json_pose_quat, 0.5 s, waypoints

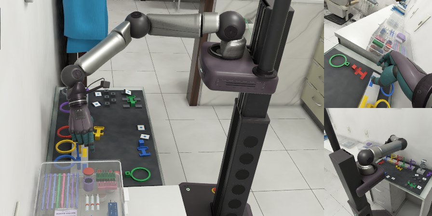R 535 346 945, -21 -1 -98, -16 99 2, 25, tips 15 19 124, 15 75 126, 6 44 74, -10 40 65, -22 39 59. Base. Camera 403 1453 1812, -7 -84 -54, -100 2 9
{"arm": {"position": [0.535, 0.346, 0.945], "rotation": [0.103, 0.082, -0.991, -0.002], "gripper": 0.025, "thumb": [0.015, 0.019, 0.124], "index": [0.015, 0.075, 0.126], "middle": [0.006, 0.044, 0.074], "ring": [-0.010, 0.040, 0.065], "little": [-0.022, 0.039, 0.059]}, "base": [0.000, 0.000, 0.000]}

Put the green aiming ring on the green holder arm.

{"arm": {"position": [0.411, 0.346, 0.860], "rotation": [0.121, 0.086, -0.989, 0.007], "thumb": [0.015, 0.019, 0.125], "index": [0.015, 0.075, 0.125], "middle": [0.006, 0.044, 0.073], "ring": [-0.010, 0.040, 0.066], "little": [-0.021, 0.039, 0.059]}}
